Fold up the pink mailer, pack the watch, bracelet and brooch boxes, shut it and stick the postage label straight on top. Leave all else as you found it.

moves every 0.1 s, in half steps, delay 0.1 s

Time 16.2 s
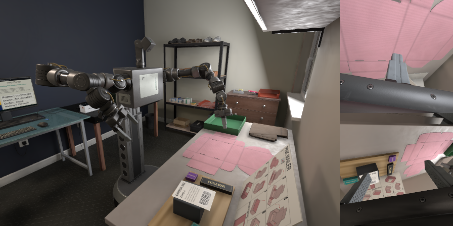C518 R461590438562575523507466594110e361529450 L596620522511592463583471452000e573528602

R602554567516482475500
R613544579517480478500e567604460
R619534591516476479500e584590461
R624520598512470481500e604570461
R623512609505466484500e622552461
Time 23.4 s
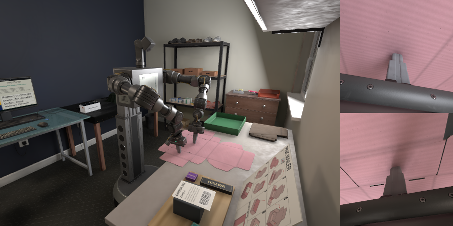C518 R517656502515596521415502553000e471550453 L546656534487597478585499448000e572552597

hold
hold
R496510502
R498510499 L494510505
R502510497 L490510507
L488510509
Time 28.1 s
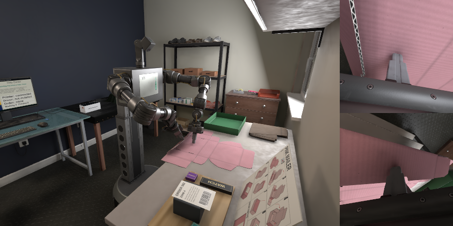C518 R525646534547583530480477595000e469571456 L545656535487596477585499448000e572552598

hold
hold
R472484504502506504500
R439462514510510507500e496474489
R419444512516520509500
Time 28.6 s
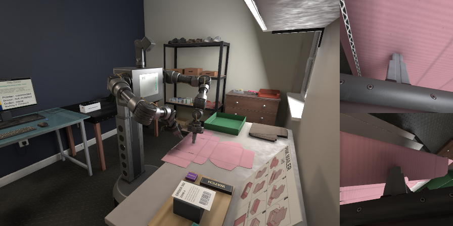C518 R520643535547583530484474595000e468569455 L545656535487596477585499448000e572552598

R422438491520528510510
R443444452520528510500
R468456416518524506522
R487468390518522503500
R499476382517518500511 L499512504
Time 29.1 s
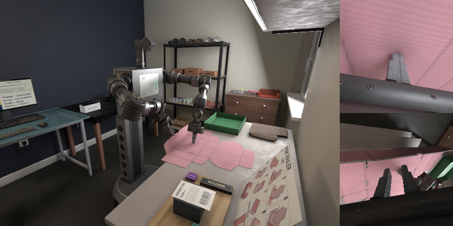C518 R507631522549581533506459591022e450561442 L545656535487596477585499448000e572552598

R511484378517518500500 L499500504
R524488381518520499510e394480471 L498490506502500501520
R541496388518524499500 L494488505
R558504396518526499506 L489492504500500500540
R575516409518528499500 L486498505500498500500
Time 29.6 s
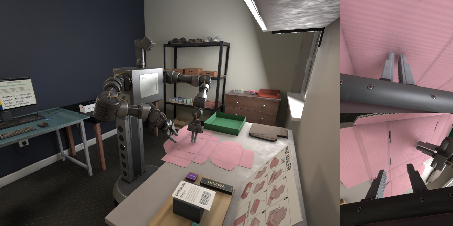C518 R515628494555575536521445581049e427558435 L544654536487597478585500448025e572551598

R588524419518528499505 L488500506500498500535
R598528429518528499500 L488500506500498500500
R601530435518528499505e552530517 L488502506500498500527
R601530438518528499500e564528521 L488502506
R602532437518530499506e566530525 L487500508500498500526
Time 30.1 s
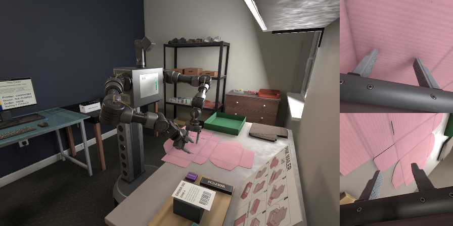C518 R536634478563570534536434566059e433563437 L541654537487597478586500449080e572551598

R604534438516530499500 L485500506
R604534438516530499505 L488502506502498501500
R604532438518528499500 L492512504
R596530442518526499500 L496520502498498499500
R564520465511518498500 L498516499494500491500
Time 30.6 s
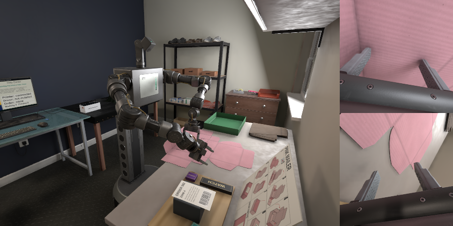C518 R560642461571564529549425545070e451571445 L538655538487597478587500450100e572552598

R530510487 L500508500489500484500
R506504499 L500506500488500479500
L500506500487500478500
L500506500485500476500e494506491
L500506500486500479500
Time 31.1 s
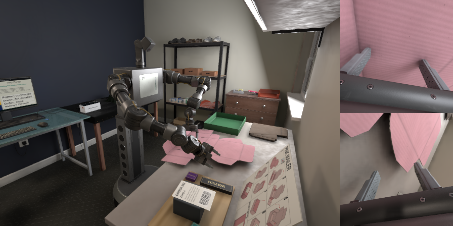C518 R566643458573563527551424540070e458575450 L538655538502595468585482451100e572553598

L500508500491500486500
hold
L501510498
hold
hold
hold
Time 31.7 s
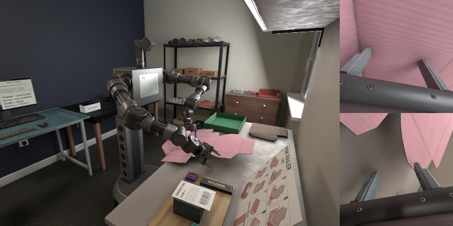C518 R566643459573563527551424540070e458575450 L538654538508593465584475452100e572553597

hold
R504502498
hold
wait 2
R521500516
R542498531e540496523
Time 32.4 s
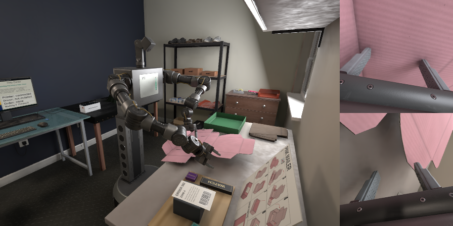C518 R567643459573563527551424540070e459575451 L538654538508593465584475452100e572553597

R556498545
R556498545
R555498544
R550494540498500499500
R531486528496494489500 L501512498502500501500
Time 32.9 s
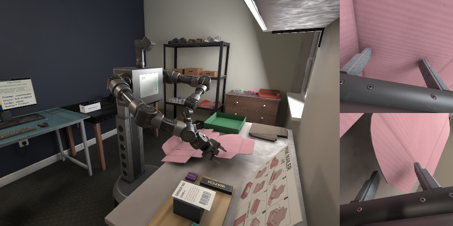C518 R580643470573563527551424540070e471575460 L538654538508593465584475452100e572553597

R511476516490486477500 L501512498505500506500
R495472506487482470500 L501512498506500509500
R494470505486480469500 L501512498506500509500
R491474508486480469500e473508480 L501512498504500511500
R492476511486478469500 L501512498506500512500
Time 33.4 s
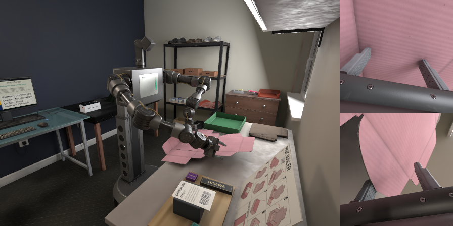C518 R580636473581549532527420554071e466577456 L538655538501595469586483451100e572553598

R490478510486478472500 L501514498507500510500
R490478510485478474495 L501514498507500510500
R488480509485474476500 L500514500507500510500
R490482510487470478491 L500514500506500512500
R491484508486470479500 L500514500508500513500
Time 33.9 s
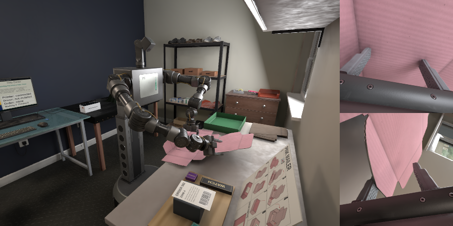C518 R578631475583535544497425566062e462578455 L538655538493596474587493451100e572553598

R490484510484470481497 L500514500508500513500
R486476512483472480500 L499514502
R482468514483472480497 L497516500
R478464516480472480500
R477464518478472479496
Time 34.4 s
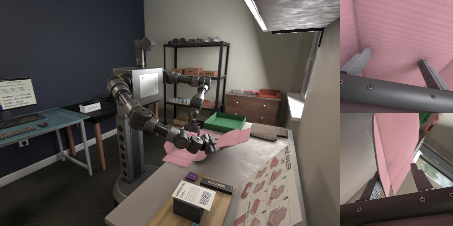C518 R573625478576529558468438572057e462575453 L539655538489597477588499452100e572553598

R476466519478474479500
R474468521479474482496
R473468522478474483500
R472468524476474482496
R471468528476472485500e501450486
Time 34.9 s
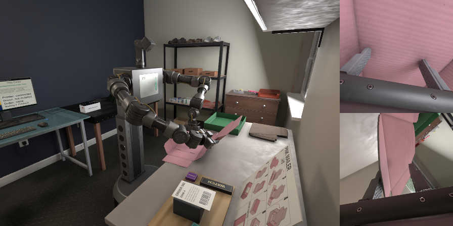C518 R567617483567530568445459573046e460567449 L539655538489597477588499452100e572553598

R472470531476472485496e506444489
R472470534475472486500e504442491
R470472537474474488495
R466474539473474490500
R462476541470476490496
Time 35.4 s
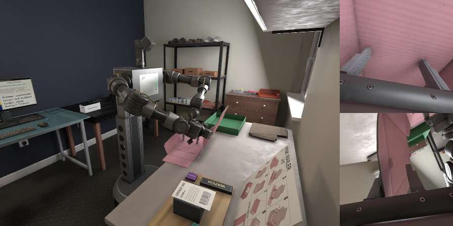C518 R559609491555539574426482564038e460552446 L539656538489597477588499452100e572553598

R458480543470476490500
R455482546469476492496
R452484547468478493500e499422502
R451486546469482492500e493434500
R446496542472488484500e470462487
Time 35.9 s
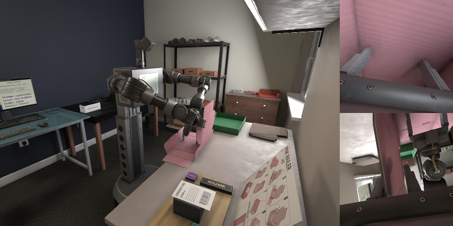C518 R549605501546553571415502553030e459539445 L539656538488597477588499452100e572553598

R446504535477494478487
R474504515488498486500
R509498494500500500489
R533496482506500509500
R536496482507500510500
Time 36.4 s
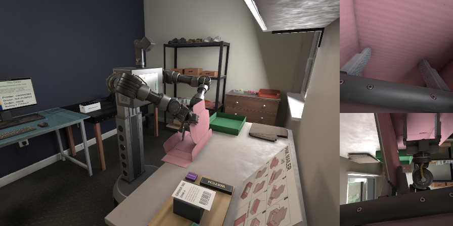C518 R544604505548557567414515549004e455534443 L538656538487597478587500451100e572553598

R524498488506500509500
hold
hold
R503500500500500500495
hold
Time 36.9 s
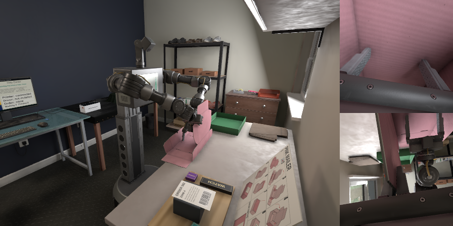C518 R546604503546557568414510549003e458534444 L538656538487597478587500451100e572553598

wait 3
R503500500
hold
R503504500497500500500
R503506500
hold
R503506500496500502500
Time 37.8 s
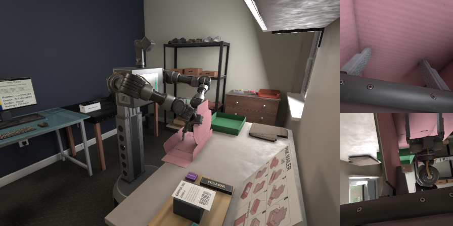C518 R547604503546557568413510549002e458534445 L538656538487597478587500451100e572553598

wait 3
R493506502496506502500 L498514503500504500500
R485506504496510502500 L495514506500508500500
L495514506500508500500
R494504501
hold
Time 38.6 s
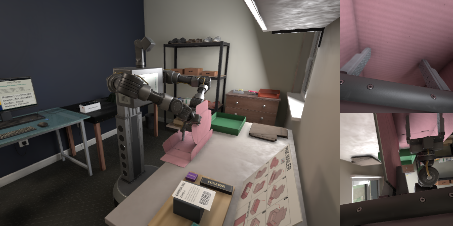C518 R545604503548557566416511552003e455534443 L537656538487597478585500448100e572553598

hold
R504504498498500503500 L515482524497500500493
R508504496499500504500 L531454546494498501474e528460563
R511504496501498506500 L551448568488498503500e538458606
R507504498501498506500 L561468583484500505468e537478635
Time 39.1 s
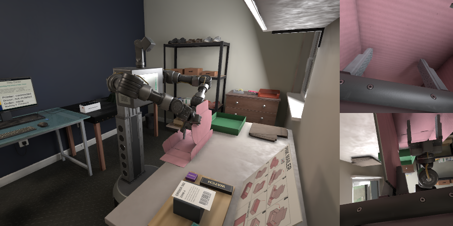C518 R545604503547558567415509552002e456534444 L541650544486596475586499448079e576548609

L567484590481500506500e529496654
L570486590481498506475e517500658
L569488589482498504500e505498651
R500504500 L571488586482500504478e493502647
L580492573482500507500e484514628
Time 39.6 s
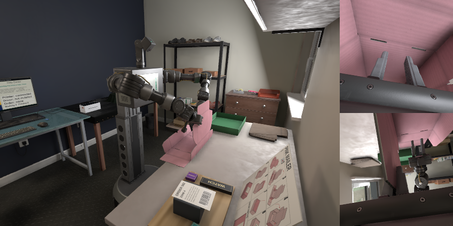C518 R546604503546558567415507552002e457534444 L556646563483591462586495450035e580547639

L592494557486500509488e481514598
L604498531489502512500e489512544
L610502507493502512493e502506491
L612506484495502514500e510506450
L602508464496502512500
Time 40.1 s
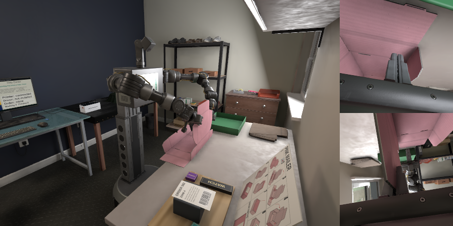C518 R546604503546558567415507552002e457534444 L581645575475584452586497449000e578550654

L566514435
L522518414
L475520434498500499500
L449518472496498495500
L438514509492494487500
